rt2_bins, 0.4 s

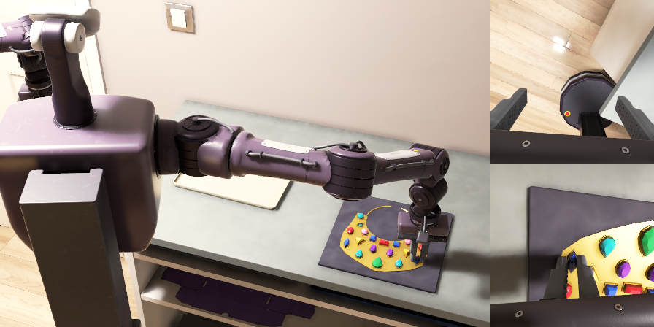R 149 -717 27, 0 0 -100, 15 99 0, 11. L 477 193 200, 0 0 -100, 0 -100 0, 110. Base. Camera -1090 -348 1320, 78 2 -63, 0 -100 -3

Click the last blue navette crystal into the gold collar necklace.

0 128 128 129 128 128 128 194 128 128 128 128 128 128 0 128 128 128
